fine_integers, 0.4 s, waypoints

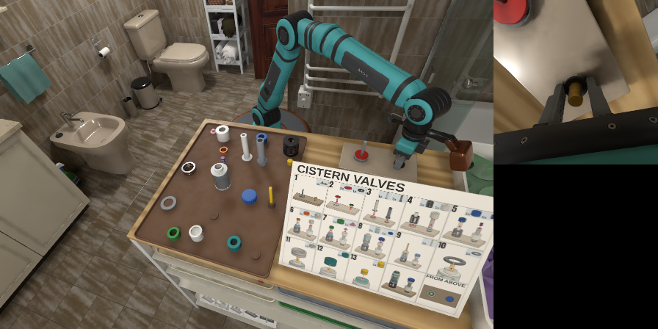R 786 322 34, 0 0 -100, -64 77 0, 32. Base. Camera 1304 -191 737, -67 2 -74, 15 98 -11
78647,32206,3425,10669,-29528,33,3245,0,0,0

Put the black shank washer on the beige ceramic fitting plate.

78603,32158,3654,10668,-29526,30,4445,9,14,0
